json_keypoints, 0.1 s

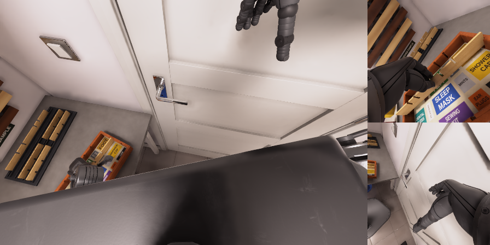R 289 -161 570, -25 -2 -97, 96 9 -25, 81, tips 13 -10 103, 18 89 104, 3 90 105, -11 90 102, -24 88 86. L 279 344 65, -1 14 -99, -66 -74 -10, 0, tips 13 -34 104, 19 -45 105, 5 -44 105, -8 -36 47, -18 -35 43. Base. Head -12 66. Camera 109 -12 729, 40 -8 -91, -20 -98 0
{"right": {"points": [318.1, -157.7, 686.6, 240.1, -165.3, 582.7, 337.1, -155.9, 557.9], "thumb": [12.5, -10.4, 103.3], "index": [17.8, 89.0, 104.3], "middle": [3.3, 89.6, 105.3], "ring": [-10.6, 89.9, 102.2], "little": [-23.7, 87.9, 85.8]}, "left": {"points": [280.1, 326.5, 183.6, 272.8, 336.1, 63.7, 286.0, 351.0, 65.8], "thumb": [12.8, -34.1, 104.3], "index": [19.3, -44.8, 105.5], "middle": [4.6, -44.3, 104.9], "ring": [-8.5, -36.0, 47.2], "little": [-18.2, -34.8, 43.0]}, "base": [0.0, 0.0, 0.000], "head": [-0.202, 1.151]}

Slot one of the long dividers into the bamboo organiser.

{"right": {"points": [318.2, -157.6, 686.5, 240.2, -165.3, 582.7, 337.2, -155.9, 557.8]}, "left": {"points": [279.0, 327.5, 175.5, 272.4, 335.9, 55.5, 285.6, 350.8, 57.5], "thumb": [16.5, -64.1, 87.9], "index": [15.9, -28.2, 97.2], "middle": [4.1, -30.0, 95.9], "ring": [-8.7, -35.4, 46.8], "little": [-17.7, -34.0, 43.6]}, "base": [-0.1, 0.0, 0.000], "head": [-0.202, 1.150]}
